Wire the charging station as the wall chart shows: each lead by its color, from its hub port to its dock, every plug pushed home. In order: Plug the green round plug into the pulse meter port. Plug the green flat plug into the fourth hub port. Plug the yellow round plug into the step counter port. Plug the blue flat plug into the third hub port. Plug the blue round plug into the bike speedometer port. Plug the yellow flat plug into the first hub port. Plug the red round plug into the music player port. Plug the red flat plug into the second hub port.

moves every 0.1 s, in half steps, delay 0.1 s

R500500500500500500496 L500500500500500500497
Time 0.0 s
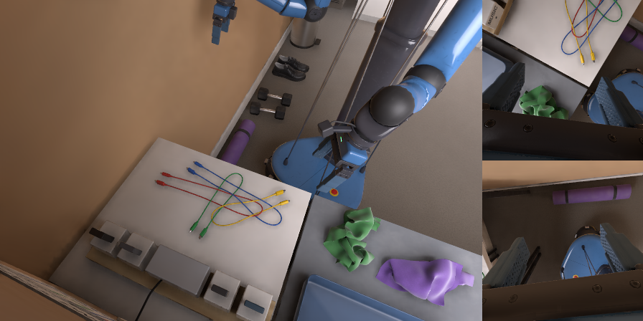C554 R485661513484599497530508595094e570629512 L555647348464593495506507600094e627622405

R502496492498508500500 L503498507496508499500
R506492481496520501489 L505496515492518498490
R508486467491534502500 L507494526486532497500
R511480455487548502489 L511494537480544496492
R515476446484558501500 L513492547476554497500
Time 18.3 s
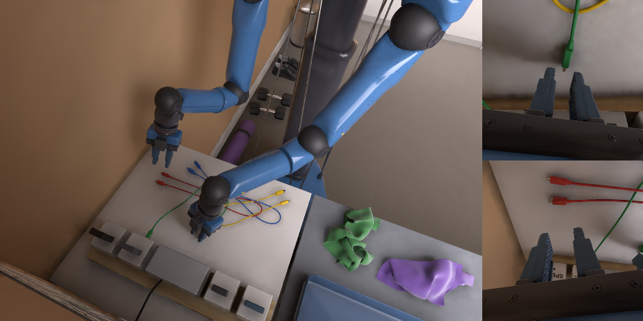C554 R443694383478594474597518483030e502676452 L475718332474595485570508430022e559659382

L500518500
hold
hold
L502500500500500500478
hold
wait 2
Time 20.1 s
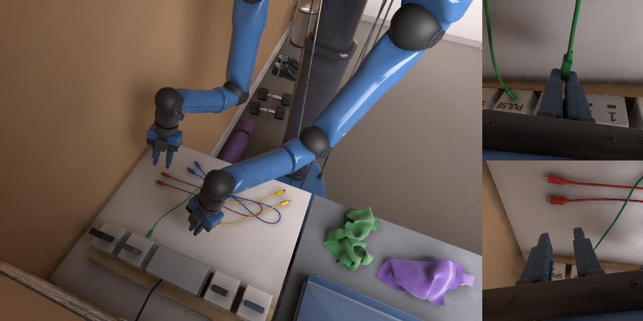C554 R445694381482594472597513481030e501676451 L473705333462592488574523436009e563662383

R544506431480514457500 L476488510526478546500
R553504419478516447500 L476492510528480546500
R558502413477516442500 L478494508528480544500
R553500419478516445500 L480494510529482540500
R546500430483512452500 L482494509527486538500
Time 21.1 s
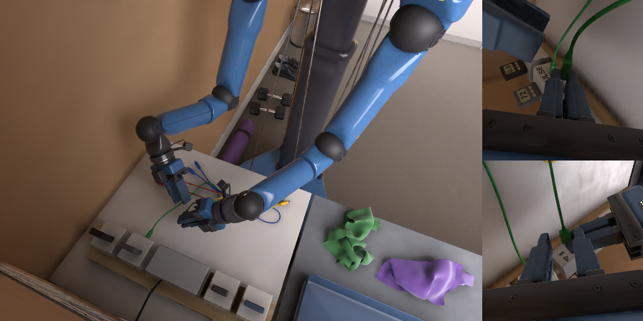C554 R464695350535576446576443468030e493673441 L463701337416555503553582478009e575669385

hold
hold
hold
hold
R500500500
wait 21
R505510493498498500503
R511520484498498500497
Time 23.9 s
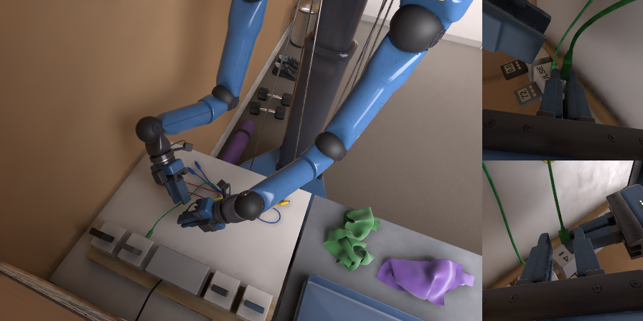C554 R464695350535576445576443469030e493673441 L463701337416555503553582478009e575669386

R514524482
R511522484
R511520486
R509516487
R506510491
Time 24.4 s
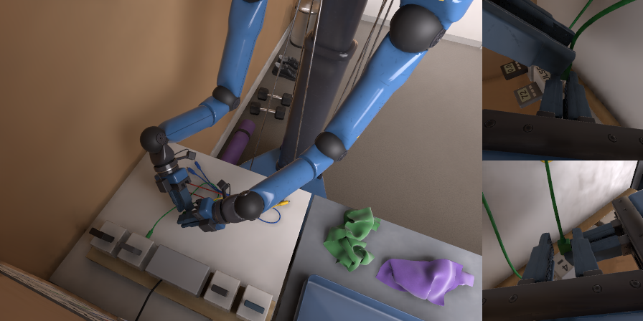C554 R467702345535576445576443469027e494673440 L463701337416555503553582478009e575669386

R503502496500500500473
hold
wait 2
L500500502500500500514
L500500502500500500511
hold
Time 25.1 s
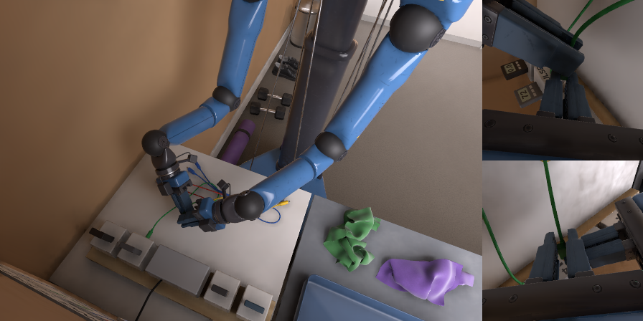C554 R468702344535576445576443469016e494673440 L463701337416555503553582478009e575669386

hold
hold
hold
L504496499
L520484500
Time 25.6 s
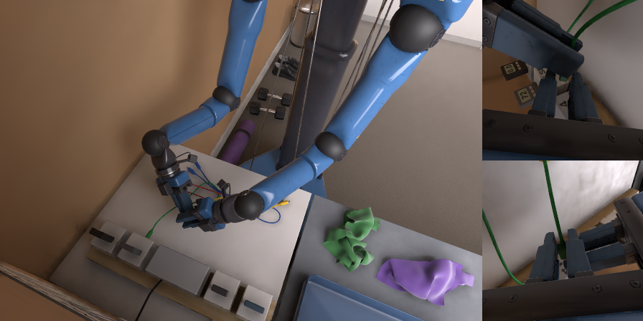C554 R468702344535576445576443469016e494673440 L463701337416555503553582478020e575669386

L543474500
L569470503495502493500
R500500500500500502500 L587472505489504484503
R497502495504500511500 L600484511481506474500
R494506487508500522500 L609496515474508464505
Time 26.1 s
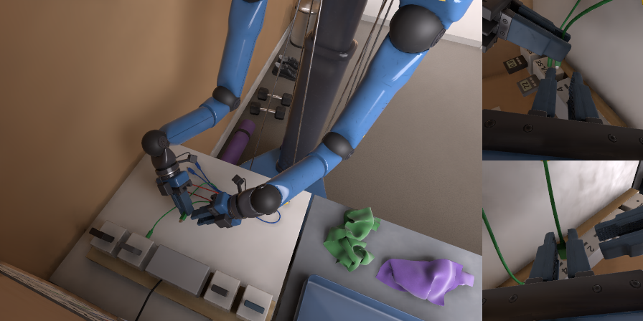C554 R468703344534577446577444469016e494672439 L480694338421562500559576472020e586674392

R490508478514502533500 L613500518471510460500
R485510473518502542500 L617502519472510458503
R482510468519502549500 L617502517474512456500
R482512468519500549500 L617500517476512455500
R484518468517500540500 L615498516478512455500
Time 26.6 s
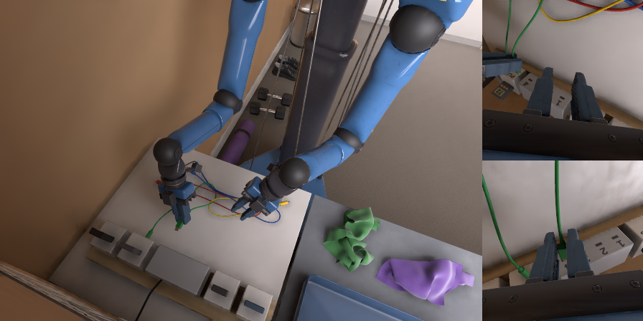C554 R464705337503591458591480463016e497670430 L512694342448585487577539450027e596677401

R485522471512500531500 L609498517480514457503
R489526475507500518500 L587498513484512466500
R491528482 L562498508489508475500
R496518491 L532500504495504485500
R498506498
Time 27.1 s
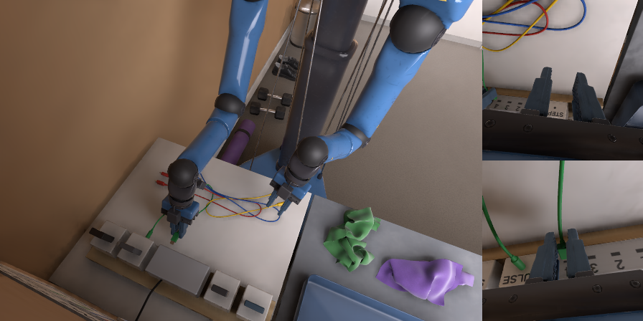C554 R461712330486593466592500462016e497667425 L535693345474594477579507439030e601678406

L500500500
hold
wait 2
R497498493500502500500
R494498489
R493498484
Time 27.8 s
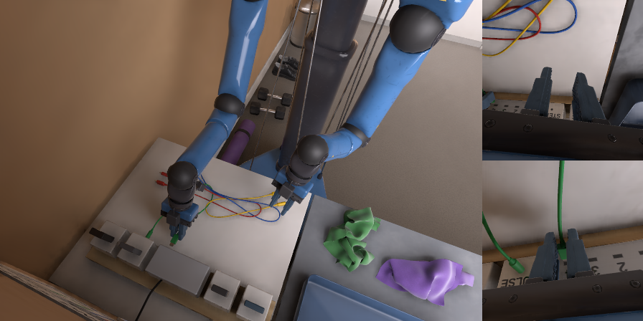C554 R460712329486593466592500461016e497667423 L535693345475594477579506439030e601678406

R493500484
R493500482
R493498482500500500500
R493498482
R491500482
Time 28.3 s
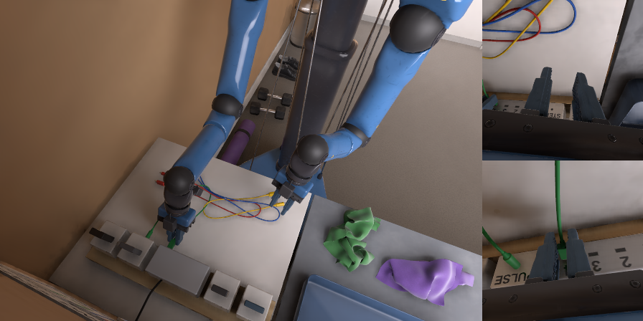C554 R459712326486593467592500461016e495664419 L535693346475594477579506439030e601678406

R493500482
R496500489
R497500493
R498500500
R502500502
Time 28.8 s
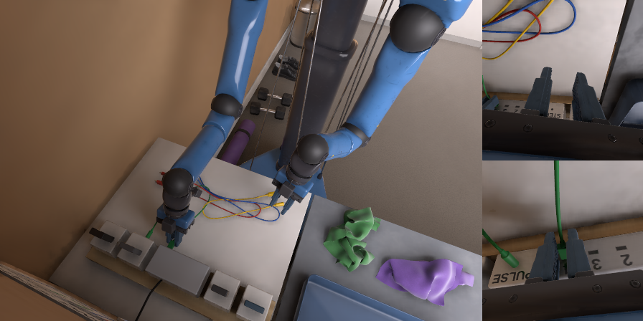C554 R458712325486593467592500461016e495664419 L535693346475594477579506439030e601678406

R503500505
hold
hold
R501498504500500500515
R501498504500500500511
hold
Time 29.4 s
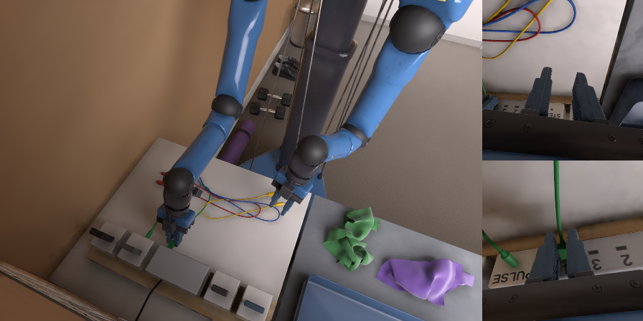C554 R458712325485593466592500461016e495665420 L535693345475594477579506439030e601678406

hold
hold
R502500502
R502498502 L500500500500498500500
R503480507 L504504503502488500500
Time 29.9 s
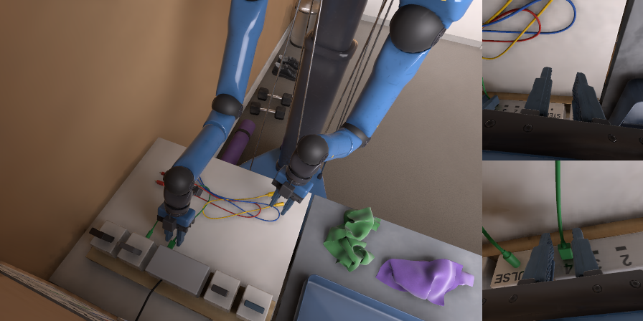C554 R459712326485593466592500461027e496665421 L535693345475594477579506439030e601678406

R505458515 L507506507507474503500
R502444533502498500500 L508510514513458507500
R496442552504496503504 L511514518515446509500
R483458576505492505500 L512516521517438509500
R471476596507490507500 L514516521518430510500
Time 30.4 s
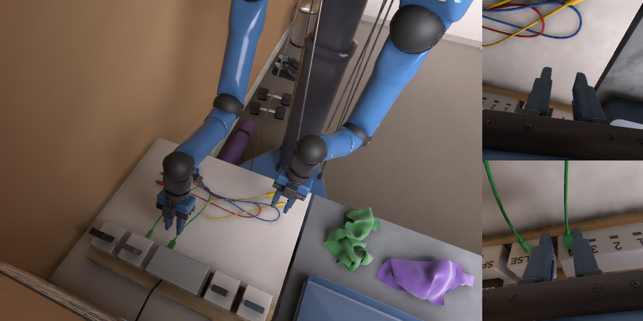C554 R459700335485593467593502463027e497669427 L537696348478595478595515472030e603678408

R466486603506488509500 L514516521519428508500
R463488605506488509500 L512516521519428508500
R463488607508488510500 L514518523517428509500
R465488605509488508500 L514518521515428509503
R468488602509488508503 L514516521515426507500
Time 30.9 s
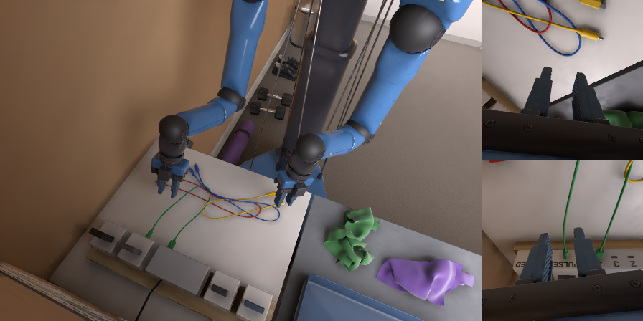C554 R449696363481594470596512474031e499675444 L541701354484597481589522541030e607678412

R469490594509488508500 L514516521515426507500
R474492572507492507500 L514518521513426507500
R482494550505496505496 L514518521513426507503
R491498525 L514518521511428504495
R497500507 L512518521511428504500
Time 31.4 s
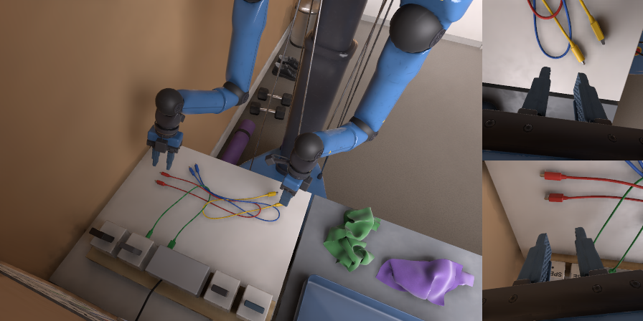C554 R443693383478594474597518483034e502677452 L545706360490598485539518590033e610678414

R500500500500498500507 L511516518509432504500
R500500500500498500500 L511514516507442503500
L509510514504456503500
L506506509504470501500
L503502505502486500500
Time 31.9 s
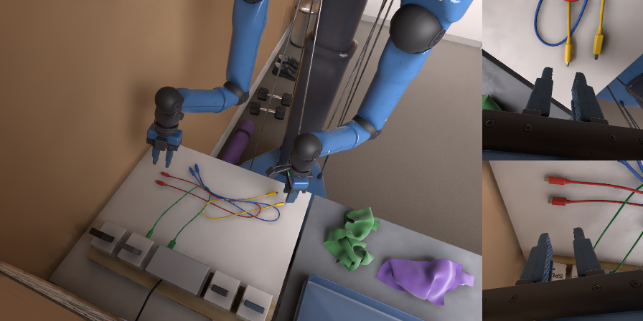C554 R443694383478594474597518483030e502677452 L548710365494599487486512598028e613678416

L500500500500496500500
hold
hold
hold
hold
L492514498507496493496
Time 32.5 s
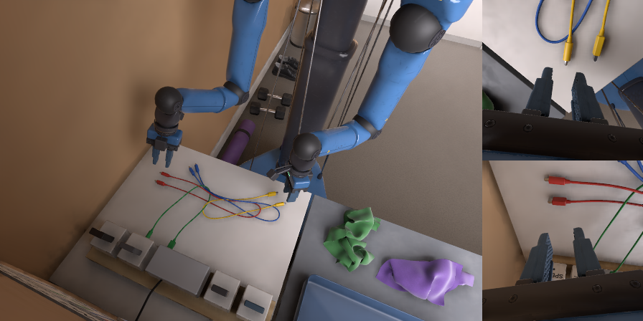C554 R443694383478594474597518483030e502677452 L548710365495599488483511598028e613678416

L484530497514492489493
L482538497514492489500
L486538497512494490500
L494538499510496490500
L498534500508498489500
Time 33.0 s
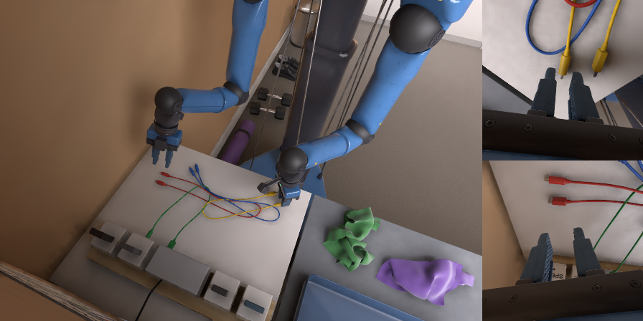C554 R443694383478594474597518483030e502677452 L545720364506600499477502597021e605678410

L496524501505500493500
L490512498503500496500
L484504497
L484502497
L490500498
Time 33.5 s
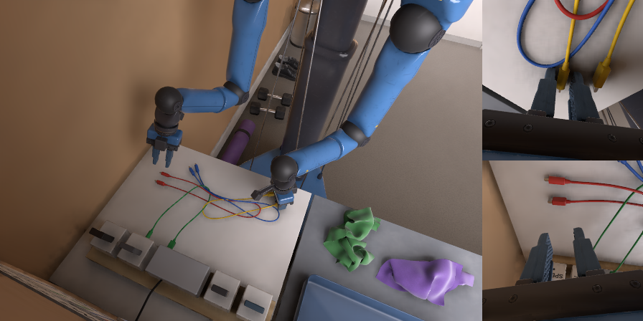C554 R443694383478594474597518483030e502677452 L542724364510599502477500597021e601678407

hold
hold
L500500500500500500479
hold
hold
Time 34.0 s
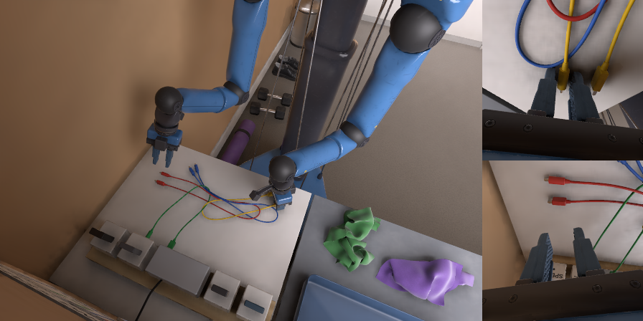C554 R443694383478594474597518483030e502677452 L541724363510599502477500597021e600678407

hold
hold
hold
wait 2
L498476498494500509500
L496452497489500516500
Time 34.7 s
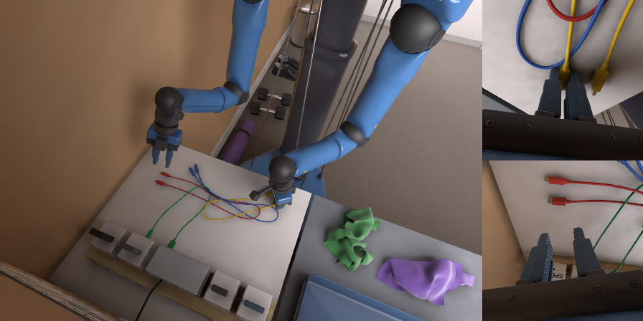C554 R443694383478594474597518483030e502677452 L541723363509600502477500597011e601678408

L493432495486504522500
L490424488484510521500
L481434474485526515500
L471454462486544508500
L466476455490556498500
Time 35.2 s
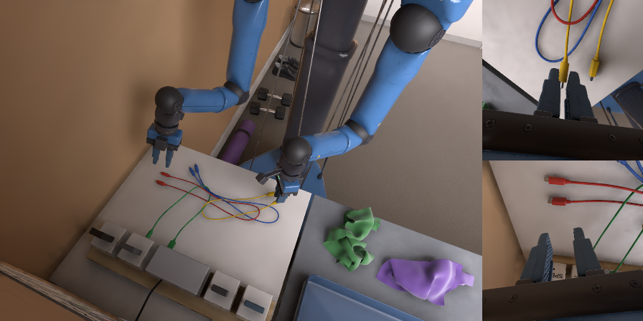C554 R443693384478594474597518483030e502677452 L538706359491599489491510599001e602678408

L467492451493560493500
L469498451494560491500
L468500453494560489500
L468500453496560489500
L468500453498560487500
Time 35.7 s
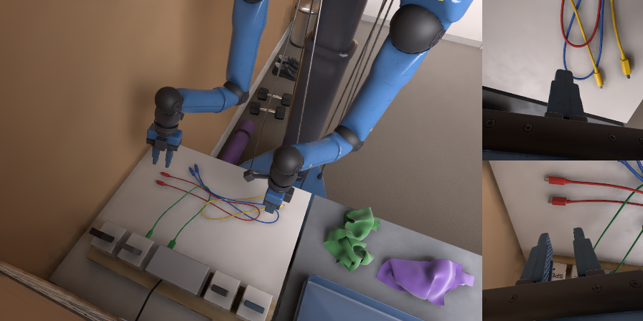C554 R443694383478594474597518483030e502677452 L528704346492599488546515587000e590676398

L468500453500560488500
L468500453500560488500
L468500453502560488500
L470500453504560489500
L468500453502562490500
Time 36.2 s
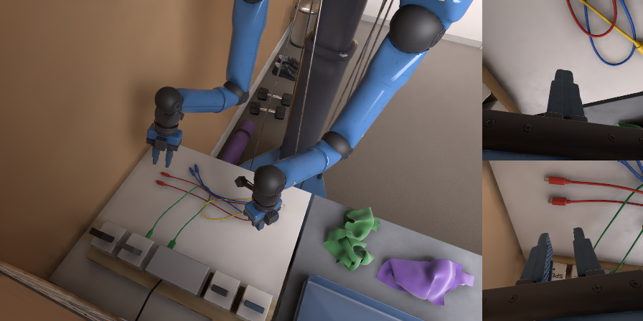C554 R443694383478594474597518483030e502677452 L520704333498600493588505548000e577670386

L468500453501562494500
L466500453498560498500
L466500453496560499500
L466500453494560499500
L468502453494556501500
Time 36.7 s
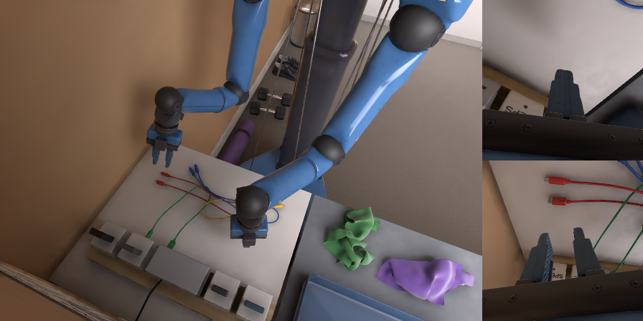C554 R443694383478594474597518483030e502677452 L510705320499600493600501492000e568662376

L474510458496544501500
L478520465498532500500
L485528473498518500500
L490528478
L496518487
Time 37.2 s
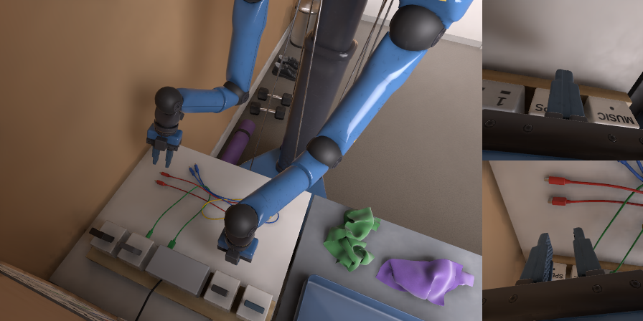C554 R443694383478594474597518483030e502677452 L504710310497600491592500461000e564656370

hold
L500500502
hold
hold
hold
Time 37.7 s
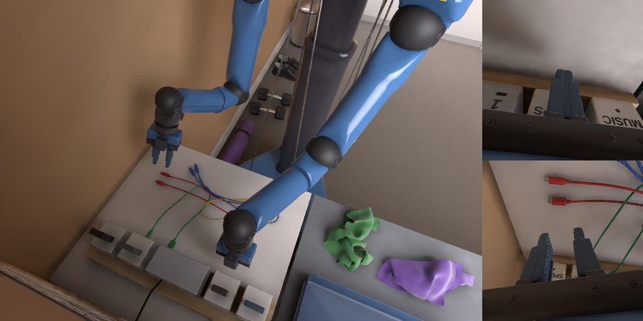C554 R443694383478594474597518483030e502677452 L504711309496600491592500462000e563656370

L500476500
L504454503500496500514
L515452519500480502506
L529464538501460504508
L541484553503444507500
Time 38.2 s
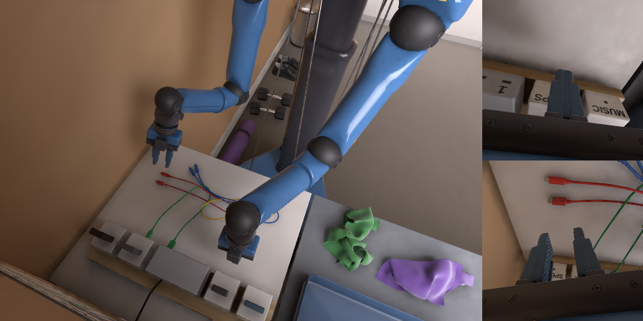C554 R443694383478594474597518483030e502677452 L507702313496599490597502476012e566660373

L547502560503432507500
L550512565503428507508
L550512567503428507507
L550512567503428507500
L550512565503428507503
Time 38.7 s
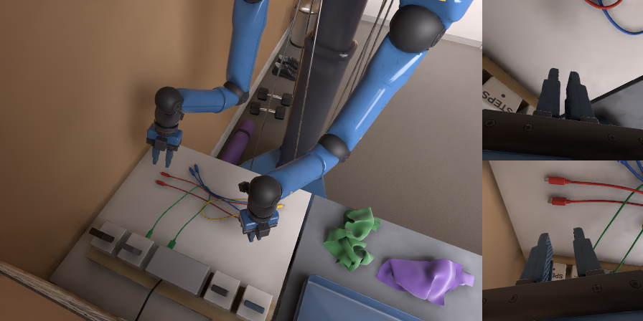C554 R443694383478594474597518483030e502677452 L520704330495599489591509541013e580671387

L552512565503428507500
L550512567502428509504
L550512567502428509500
L550510565504428509503
L550510565504428509500
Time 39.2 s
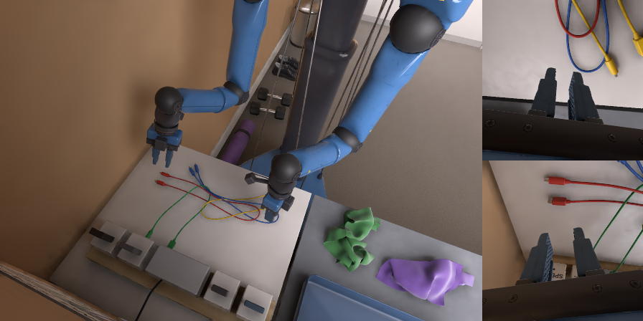C554 R443694383478594474597518483030e502677452 L535707348495599488543513589023e596677402

L549512565503430507503
L544510557503436507500
L537508548503444507500
L530506536503458505500
L519506526501472504500
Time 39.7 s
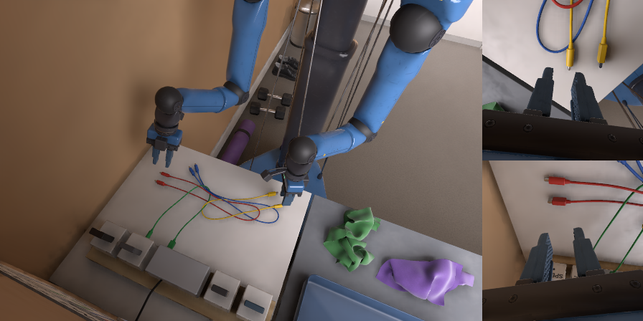C554 R443694384478594474597518483030e502677452 L546710363495599488489512599026e610678414

L509502514500486502500
hold
hold
hold
L496512497508500489503
L491524494516498481495
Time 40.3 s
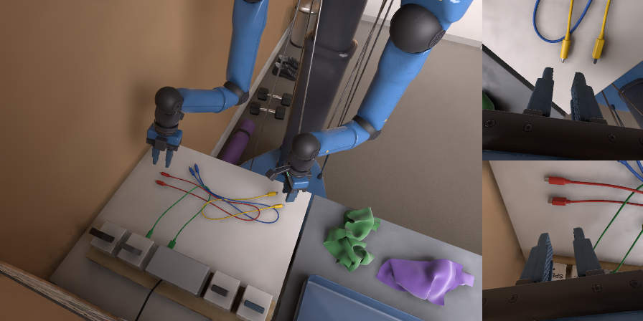C554 R443694383478594474597518483030e502677452 L547710364496599488482511598026e610678414

L486530489516496481500
L486534489511496484500
L491536494509498487500
L498532500508500489500
L500526500508500491500
